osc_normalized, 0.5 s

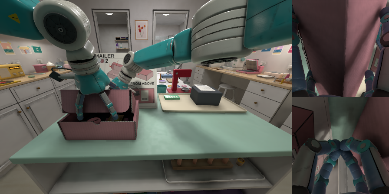R 612 46 54, 10 57 -82, -60 69 41, 4, tips 0 -8 121, 7 0 121, 0 9 122, -7 0 122. L 481 49 110, 34 -7 -94, 80 54 25, 126, tips 0 72 124, 73 0 123, 0 -73 123, -73 0 123. Base. Head -14 24. Camera 166 -22 264, 89 -22 -41, -24 -97 0

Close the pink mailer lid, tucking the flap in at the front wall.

[0.000, 0.000, 0.000, 0.000, 0.000, 0.000, 1.00, 0.000, 0.000, 0.000, 0.000, 0.000, 0.000, 0.000, 0.000, 0.000, 0.000, 0.000, 0.000, 0.003, -0.002, -0.006, -0.001, 0.004, -0.004, -1.00, 0.000, -0.032, -0.006, -0.018, 0.000, -0.003, 0.000, -0.011, -0.010, 0.036, 0.000, -0.001, 0.000, 0.000, 0.000, 0.000, 0.000]
